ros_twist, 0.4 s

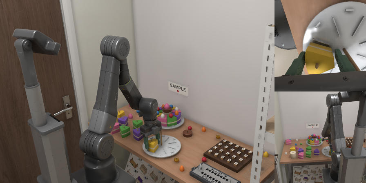R 393 1 47, -1 -5 -100, 100 -6 -1, 64. Base. Camera -555 -1050 999, 58 70 -41, 75 -66 -7

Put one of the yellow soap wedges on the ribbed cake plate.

twist: {linear: {x: -0.002, y: -0.006, z: 0.016}, angular: {x: -0.12, y: -0.01, z: 0.05}}
gripper: {position: 0.064}
cmd_vel: {linear: {x: 0.000, y: 0.000}, angular: {z: 0.000}}
